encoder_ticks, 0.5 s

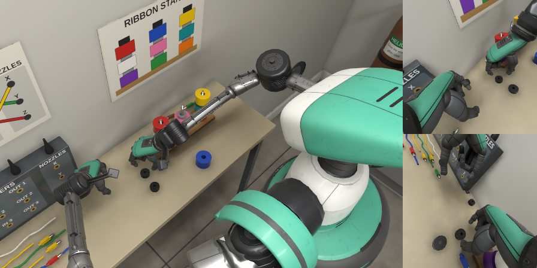R joints 87 6 -114 81 53 -41 64, 489 126 66, 0 0 -100, 82 57 0, 29, tips 15 17 124, 15 77 126, 6 43 74, -10 40 66, -21 39 60. L joints 69 70 -85 94 107 -39 -13, 494 266 119, -13 -26 -96, -88 48 -1, 29, tips 15 -16 124, 15 -77 126, 7 -44 74, -10 -40 66, -22 -39 59. Torso joints 362. Base. Camera -37 484 1081, 39 -46 -80, -71 -70 7
3042,2118,745,2967,2653,1578,2772,29,15,17,124,15,77,126,6,43,74,-10,40,66,-21,39,60,2838,2847,1081,3121,3262,1599,1900,29,15,-16,124,15,-77,126,7,-44,74,-10,-40,66,-22,-39,59,362,0,0,2048

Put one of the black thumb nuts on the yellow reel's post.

3015,2111,739,2937,2635,1596,2770,29,15,17,124,15,77,126,6,43,75,-10,40,66,-21,39,60,2838,2846,1081,3121,3261,1599,1902,29,15,-16,124,15,-77,126,7,-44,74,-10,-40,66,-22,-39,59,362,0,0,2048
